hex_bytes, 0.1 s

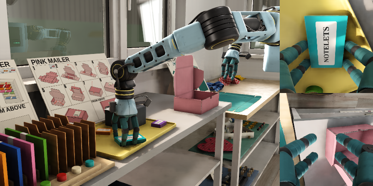R 447 199 1492, -26 91 -32, -48 -41 -78, 31, tips 19 -23 131, 19 24 132, -19 23 131, -19 -23 131. L -49 325 913, 0 100 0, 39 0 -92, 57, tips 18 36 131, 19 -37 131, -19 -36 131, -19 37 131. Base. Camera 344, 0 19 98, 100 0 0

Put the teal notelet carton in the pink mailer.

800800800800800800B9B8008008008008008008008008008008008008017FE80B800800800A988007CA7F28008567ED8008557ED8007AA7EC800800800
